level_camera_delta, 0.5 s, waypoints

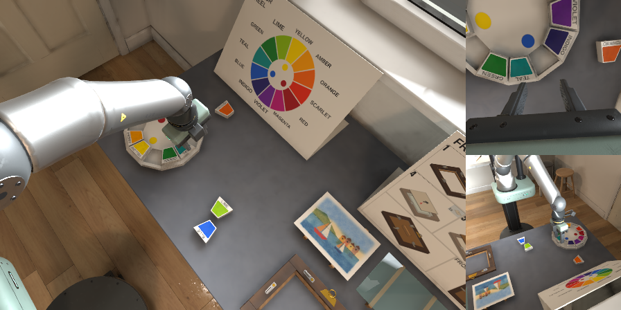R -77 702 369, 11 99 11, 69 -16 71, 52. Camera 771, 3 91 42, 100 -3 0

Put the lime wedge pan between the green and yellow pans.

R566517334524498544500
